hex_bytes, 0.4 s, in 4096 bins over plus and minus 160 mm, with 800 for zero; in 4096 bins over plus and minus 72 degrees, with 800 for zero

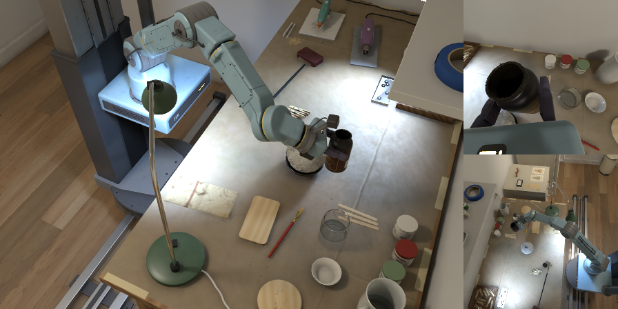R 254 848 726, 89 42 -15, -11 -12 -99, 56. Base. Camera 1100, -1 76 65, 100 2 0

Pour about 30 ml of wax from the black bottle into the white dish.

750B2989F6927917264EB800800800
